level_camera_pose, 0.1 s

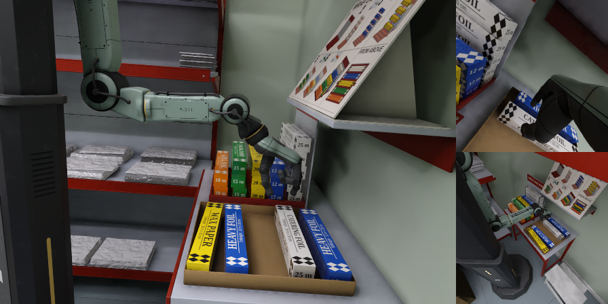R 172 312 835, 9 100 0, 100 -9 -2, 28, tips 19 24 148, 19 89 150, 8 52 89, -13 49 80. Base. Camera 1210, 2 25 97, 100 -7 0
R543578459509600500600491498028t500500500i500500500m500500500r500500500 B500500500

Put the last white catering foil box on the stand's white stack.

R546583445511599500599489498028t500501500
